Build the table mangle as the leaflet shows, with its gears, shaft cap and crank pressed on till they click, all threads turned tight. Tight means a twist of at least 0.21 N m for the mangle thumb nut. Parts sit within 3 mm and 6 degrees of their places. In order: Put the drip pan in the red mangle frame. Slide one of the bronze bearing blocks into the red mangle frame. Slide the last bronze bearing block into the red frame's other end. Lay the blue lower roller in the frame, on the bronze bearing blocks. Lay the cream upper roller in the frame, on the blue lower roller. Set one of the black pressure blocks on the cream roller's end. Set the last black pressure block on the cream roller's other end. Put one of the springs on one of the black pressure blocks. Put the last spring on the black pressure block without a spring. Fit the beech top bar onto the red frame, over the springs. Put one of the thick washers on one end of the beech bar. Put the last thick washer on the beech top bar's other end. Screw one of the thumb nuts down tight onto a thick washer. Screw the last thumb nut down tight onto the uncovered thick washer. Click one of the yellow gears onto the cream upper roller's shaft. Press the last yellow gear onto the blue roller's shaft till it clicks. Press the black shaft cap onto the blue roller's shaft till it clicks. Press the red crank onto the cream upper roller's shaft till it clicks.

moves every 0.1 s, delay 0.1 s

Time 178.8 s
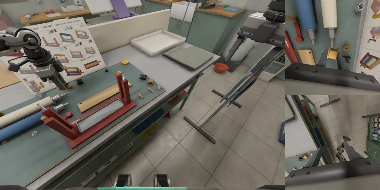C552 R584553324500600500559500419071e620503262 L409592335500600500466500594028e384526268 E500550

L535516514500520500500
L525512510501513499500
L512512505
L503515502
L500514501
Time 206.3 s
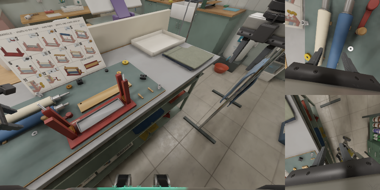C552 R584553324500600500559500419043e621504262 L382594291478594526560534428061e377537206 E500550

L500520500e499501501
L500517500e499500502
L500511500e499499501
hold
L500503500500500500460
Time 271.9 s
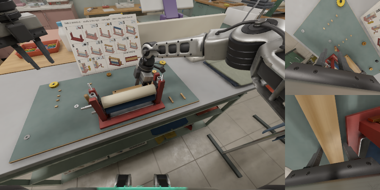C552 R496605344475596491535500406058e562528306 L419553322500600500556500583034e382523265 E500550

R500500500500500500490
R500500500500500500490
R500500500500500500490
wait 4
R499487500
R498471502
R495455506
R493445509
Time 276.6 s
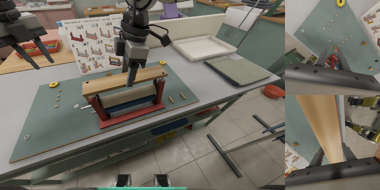C552 R488561314476597490536500407057e569497297 L419553322500600500556500583034e382523265 E500550

hold
hold
R500505500
R500511501
R500512501
R500508501
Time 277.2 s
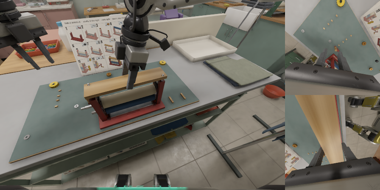C552 R488564314476597490536500407057e569499298 L419553322500600500556500583034e382523265 E500550

hold
R500501500
hold
hold
R500501500500500500515 L499513499500496500516
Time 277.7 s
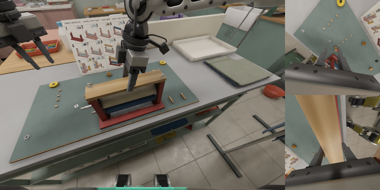C552 R488566314476597491536500407057e569500298 L419553322500600500556500583034e382523265 E500550

R500500500 L497528497500491500500
R503491501 L495541494500484500500
R510480501 L495549493500478499500
R528481502500499499500 L495553492500475499500
R546488504501497497500 L495553492500474500500e493511486
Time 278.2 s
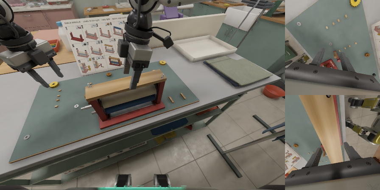C552 R491561314476597491536500407072e571498297 L417572319500600500532500595050e379528260 E500550

R556493506502496496500 L495551493500476500500e495508489
R558495506502496496500e541499481 L495548493500479500500
R559496506502496496500e539500479 L496540494500484500500
R559496506503495495500 L497528496501490500500
R559496505503495494500 L498514498501495500500
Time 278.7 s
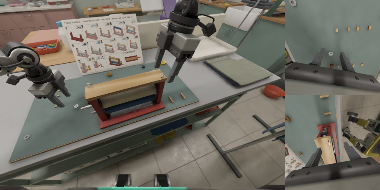C552 R525557318483598494544502410072e597498286 L414598315500600500493500600050e377534254 E500550

R558496505502494494500 L499505499
R558496506502494494500
R559496507503495495500e527507476
R559496506503495495500e525507475
R559496505502495494500e522509477
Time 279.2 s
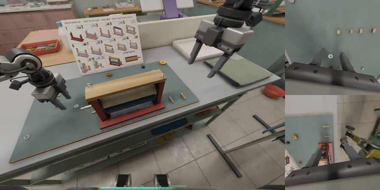C552 R553555321492600497552502415072e610502276 L414599315500600500491500600050e377534254 E500550

R558496506501496495500e519511479
R555496506501496496500e516510480
R546497505501497496500
R534497504501498497500 L500499500
R518498502
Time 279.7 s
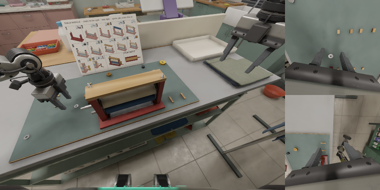C552 R581553324499600499558500419072e620507265 L414599315500600500491500600050e377534254 E500550

R506500501
hold
hold
L508504501500500500488
L515509501
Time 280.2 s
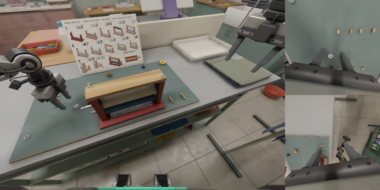C551 R584553324500600500558500419072e622508264 L415600315500600500491500600038e377534255 E500550

R500500500 L518512501
L517512501
L510512500499499500500
L504511500
L500506500500500500500
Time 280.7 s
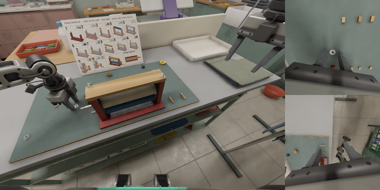C552 R584553324500600500558500419072e621508264 L422606316500600499490501600038e379536259 E500550

L500502500
hold
L500501500500500500462
hold
hold
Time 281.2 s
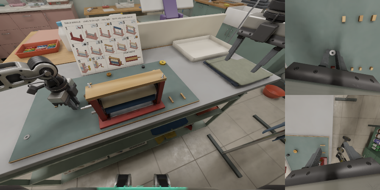C552 R584553324500600500558500419072e621508264 L422606316500600500491500600018e379537260 E500550

hold
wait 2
L502488501
L506473502500502500500
L515458505500505500500
L524450508500508500500
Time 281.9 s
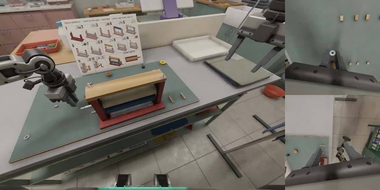C551 R584553324500600500558500419072e622508264 L425596317500600500494500600019e380534261 E500550

L528445510500510500500
L529445510499511500500e516481526
L531446510499512500500e519477528
L534449509500513500500e522478528
L541456508500513500500
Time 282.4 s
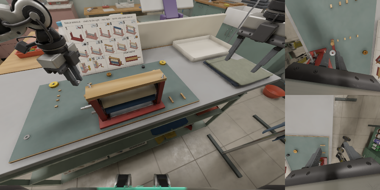C552 R584553324500600500558500419072e622508264 L439569322500600500513500599019e386526272 E500550

L549464506500514500500
L556476504500514500500
L560487502500514500500
L562495500500513499500
L562501499501513499500
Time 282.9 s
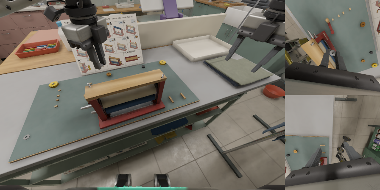C552 R584552324500600500558500419072e621508264 L468555325499600499538501592019e405518290 E500550

L562503498501513499500
L563504498500512500500
R500500500 L562503498500511500500
L559503498501510499500
L549502499501507499500
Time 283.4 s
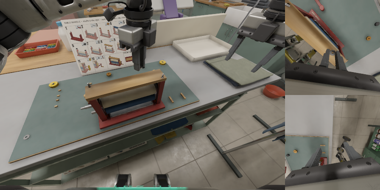C552 R584553324500600500558500419072e621508264 L505556324500600500559500580019e438516302 E500550

L536502499500505500500
L519501500
hold
L499500501501500499500
L499500500
